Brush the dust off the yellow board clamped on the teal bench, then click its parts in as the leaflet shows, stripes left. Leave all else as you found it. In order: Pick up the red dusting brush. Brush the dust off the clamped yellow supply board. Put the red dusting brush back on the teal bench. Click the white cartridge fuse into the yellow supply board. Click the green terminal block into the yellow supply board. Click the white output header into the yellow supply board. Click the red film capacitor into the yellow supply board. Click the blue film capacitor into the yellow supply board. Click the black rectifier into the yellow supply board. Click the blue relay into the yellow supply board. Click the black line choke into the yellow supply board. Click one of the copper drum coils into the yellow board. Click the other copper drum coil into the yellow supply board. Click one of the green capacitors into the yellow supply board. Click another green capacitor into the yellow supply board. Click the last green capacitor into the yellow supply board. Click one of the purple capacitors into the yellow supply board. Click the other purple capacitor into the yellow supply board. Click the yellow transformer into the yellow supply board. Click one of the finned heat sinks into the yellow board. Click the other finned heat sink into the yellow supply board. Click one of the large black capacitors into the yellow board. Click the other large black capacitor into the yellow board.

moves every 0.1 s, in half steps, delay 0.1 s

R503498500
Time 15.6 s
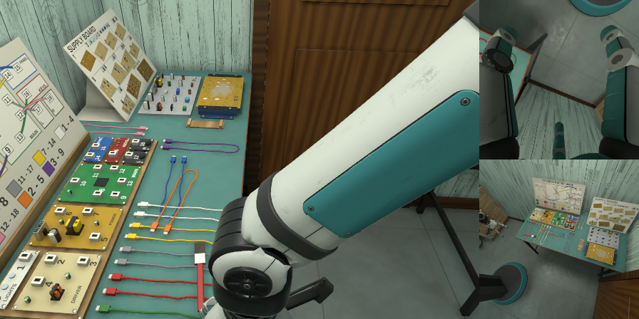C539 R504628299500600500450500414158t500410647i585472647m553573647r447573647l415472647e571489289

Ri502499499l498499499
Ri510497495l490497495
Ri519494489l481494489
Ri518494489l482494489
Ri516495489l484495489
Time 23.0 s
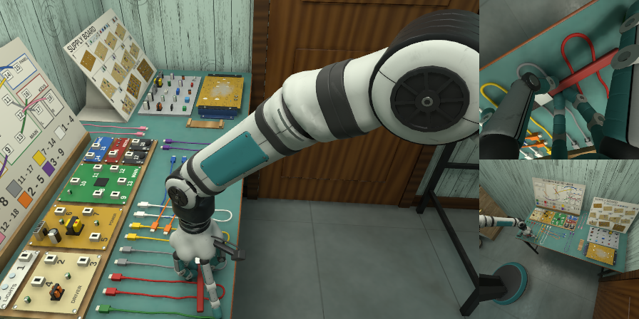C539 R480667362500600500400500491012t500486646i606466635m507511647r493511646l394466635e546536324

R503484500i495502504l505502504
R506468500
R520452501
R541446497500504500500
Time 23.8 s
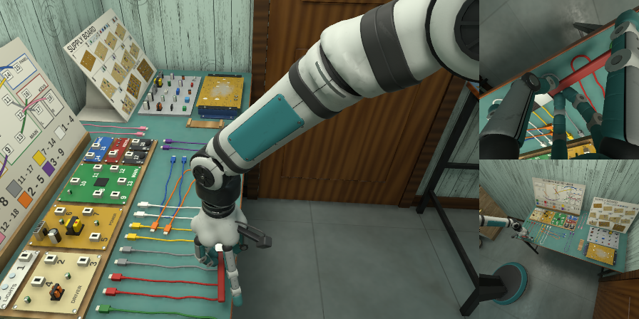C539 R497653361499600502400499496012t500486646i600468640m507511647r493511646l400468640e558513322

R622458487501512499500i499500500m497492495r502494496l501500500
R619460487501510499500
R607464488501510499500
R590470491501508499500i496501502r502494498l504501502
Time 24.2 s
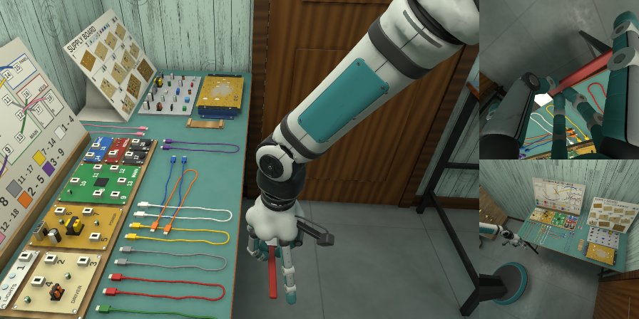C539 R523644358499600504400499505011t500486647i599468640m508511646r493511645l401468640e572497319

R565478494500506497500i494502503l506502503
R541486497500504497500
R521492499i495502503m497492496r502494497l505502503
Ri495502502l505502502
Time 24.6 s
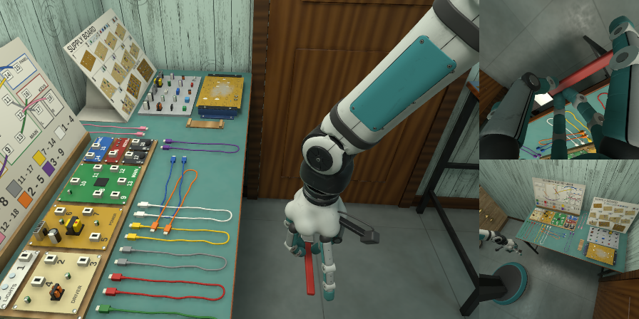C539 R535640357500600504400500509011t500486647i594470643m508511646r492511646l406470643e578493317

hold
hold
B501499500
B503496501
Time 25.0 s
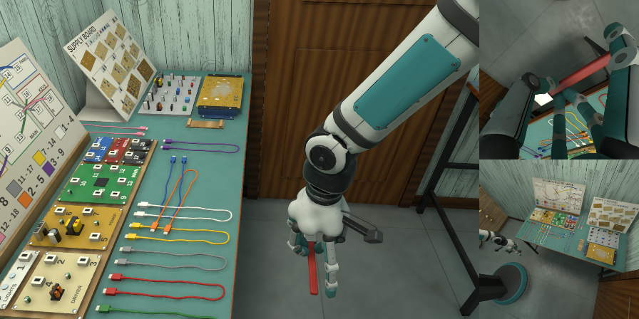C539 R535640357500600504400500509012t500486647i589471645m508511646r493511646l411471645e578493317

B507492502
B512488502
B516484503
B519480504
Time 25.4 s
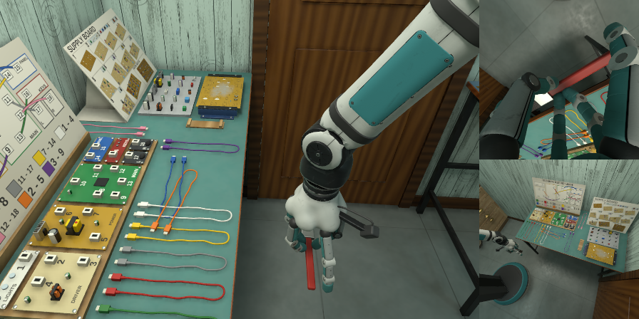C539 R534640362500600504400500508012t500486647i589471645m508511646r493511646l411471645e576493323

B523475505
B527472505
B530469506
B533465507
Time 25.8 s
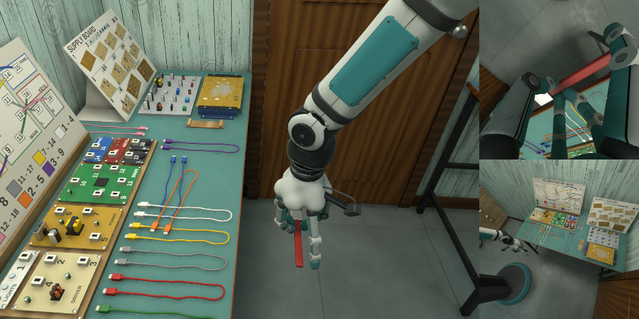C539 R529640375500600504400500507012t500486647i589471645m508511646r493511646l411471645e572493338

B536462508
B538459508
B541457508
Rm498491496r501493497 B544455509
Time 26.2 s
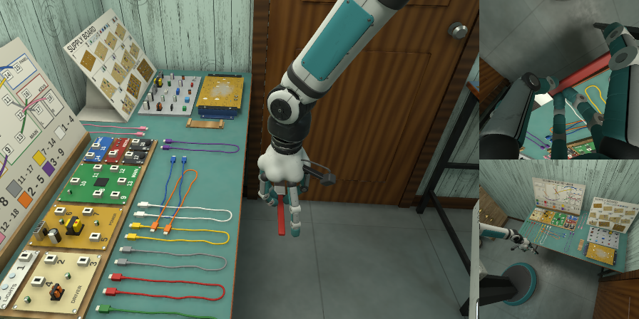C539 R521640395500600504400500504012t500486647i589471645m508511646r493511646l411471645e564493360

B546452510
B547450510
B548449510
B550448510
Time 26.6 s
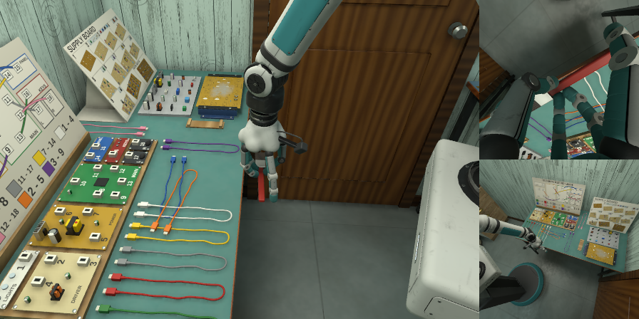C539 R511640420500600504400500501011t500485647i589471645m508510646r492511646l411471645e555493387

B551447510
B551447511
B551447511
B551447510
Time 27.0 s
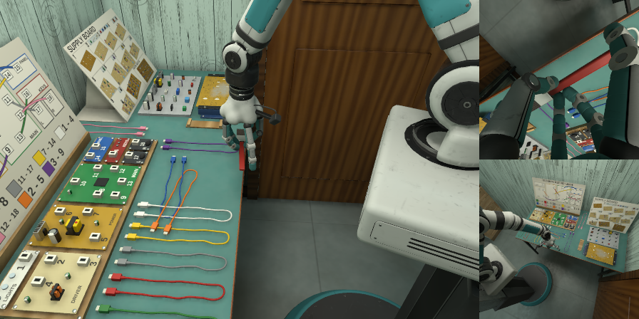C539 R498640448500600504400500498011t500485647i589471645m508510646r492511646l411471645e544493416

B550447510
B550448511
B549449510
B547450510
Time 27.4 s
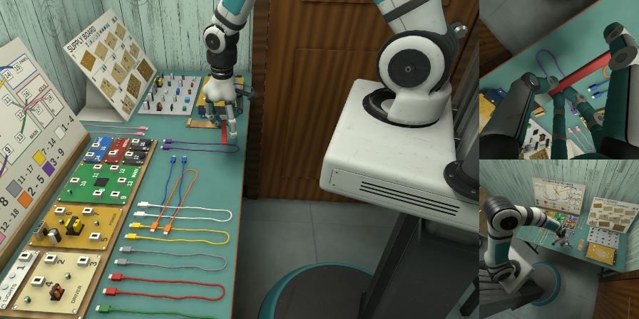C539 R485640474500600504400500495011t500485647i589471645m508510646r492511646l411471645e532493444

B545452510
B543455509
B541457508
B539459508
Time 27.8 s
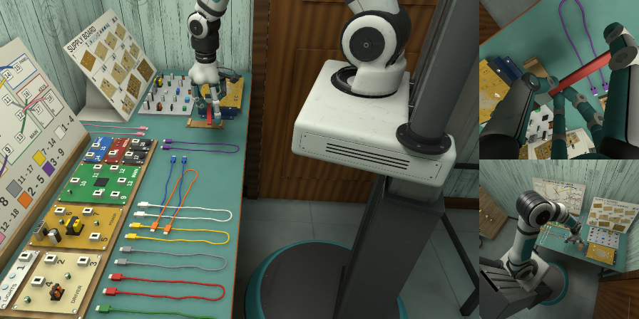C539 R473640498500600504400500492011t500485647i589471645m508510646r492511646l411471645e521493468

B536462508
B533465507
B530469506
B526472505
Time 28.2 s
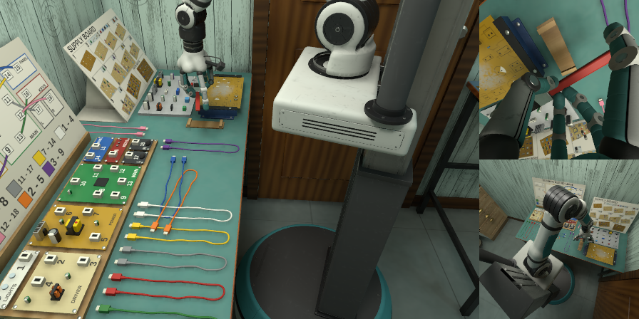C539 R463640516500600504401500490011t500485647i589471645m508510646r492511646l411471645e512493486

B523476505
B519480504
B515484503
B512488502
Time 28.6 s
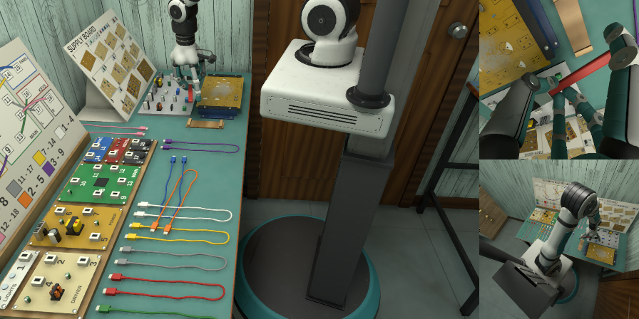C539 R457640527500600504401500489011t500485647i589471645m508510646r492511646l411471645e506493497

B508492502
B504496501
hold
hold
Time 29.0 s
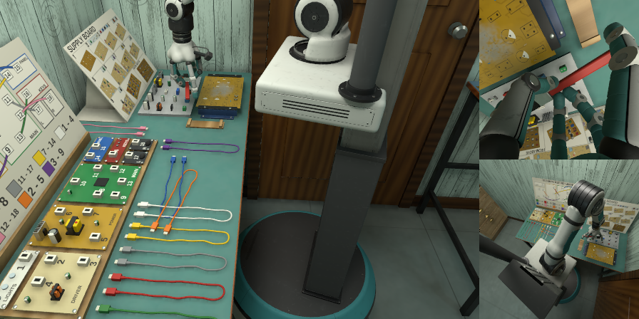C539 R454640530500600504401500488011t500485647i589471645m508510646r492511646l411471645e505493499

hold
hold
R514504503500502500500
R530510503500506500500
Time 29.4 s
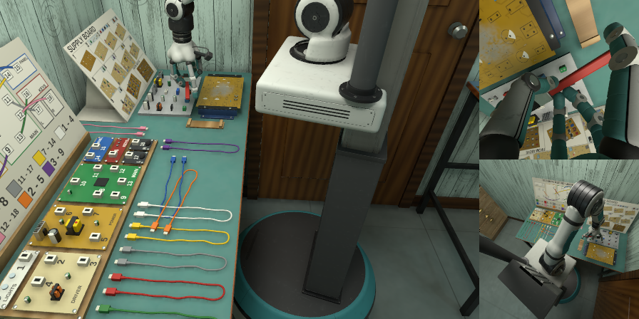C539 R455640530500600504401500488011t500485647i589471645m508510646r492511646l411471645e505493499

R551518507503510501500
R569524510503512501500
R583534510503514501500
R586542511504516500500
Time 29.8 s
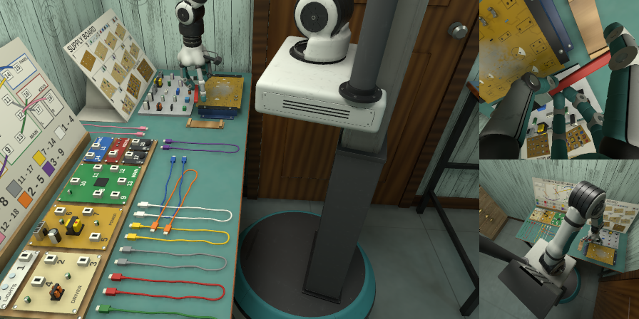C539 R467645531500600505400500496011t500485647i589471645m508510646r492511646l411471645e507492503

R576548510504514500500
R560548506503512501500
R536542502
R515532502
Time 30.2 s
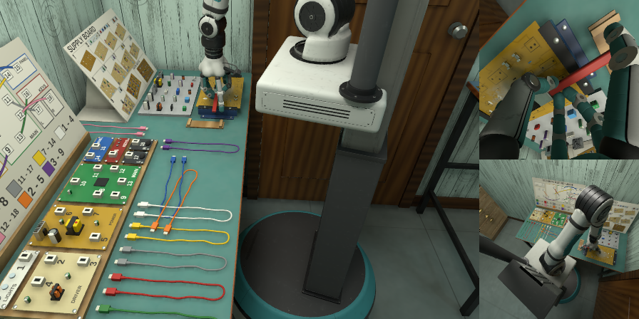C539 R481655533500600507400500506011t500485647i589471645m508510646r492511646l411471645e505497510

R505516501
hold
hold
hold
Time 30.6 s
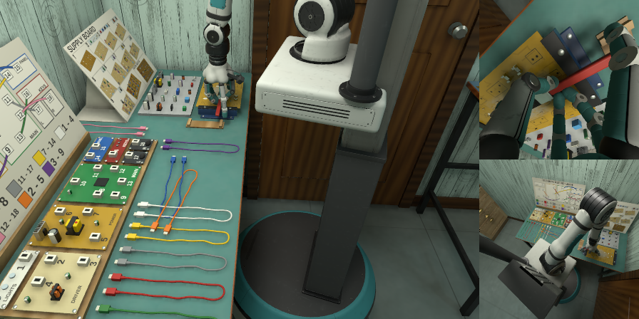C539 R482659533500600508400500506011t500485647i589471645m508510646r492511646l411471645e504498511

Rt500507497m498493497r500495498
Rt500502499m499498499r500498499
Rt500500499m500501500r500501500
Rt500500499m501501500
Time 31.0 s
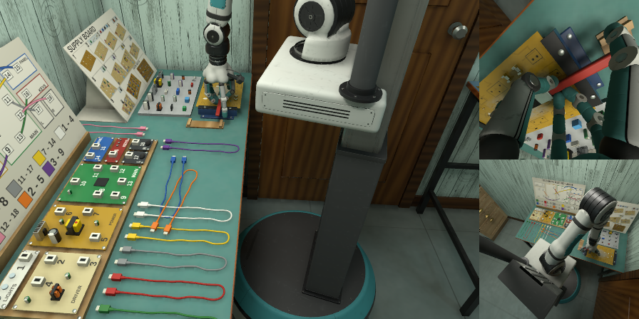C539 R482659533500600508400500506012t500484647i589471645m508511647r492511646l411471645e504498511

Rt500500499r499501500
Rt500499500m501501500r499501500
Rt500498500i503499499m502502500r498502500l497499499
Rt500498500
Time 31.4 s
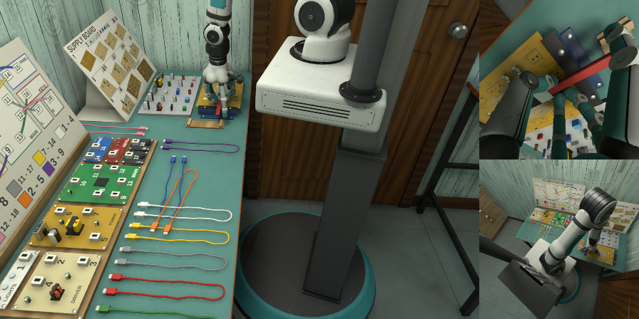C539 R482659533500600508400500506016t500483647i589471645m509512647r491512646l411471645e504498511

Rt500499500i508497496l492497496
Ri514495492m501501500r499501500l486495492
Rt500501500i515495490l485495490
Ri512496491l488496491
